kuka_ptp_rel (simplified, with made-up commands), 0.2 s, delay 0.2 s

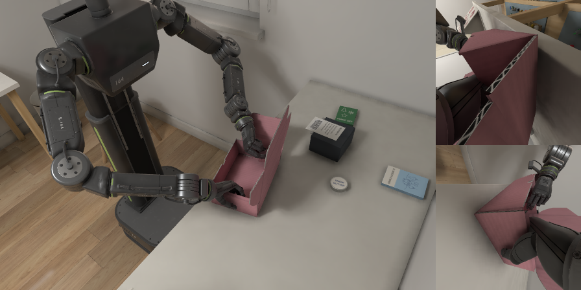R joints 55 37 -78 78 93 -31 -88, 589 -96 828, 58 8 -81, -16 99 -2, 5, tips 11 31 103, 17 48 104, 4 49 104, -10 53 101, -24 49 92. L joints 31 41 -63 100 -9 -26 -13, 568 120 848, 87 19 -47, -20 98 3, 0, tips 14 -35 104, 20 -46 105, 6 -44 105, -9 -36 47, -18 -35 43. Torso joints 757. Base. Camera 954 -533 1665, -48 52 -71, 79 61 -9

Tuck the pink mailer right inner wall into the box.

R: PTP_REL {A1 -0.36, A2 -0.09, A3 0.09, A4 -0.29, A5 0.20, A6 0.17, A7 -0.54}
R: GRIP(0.0)
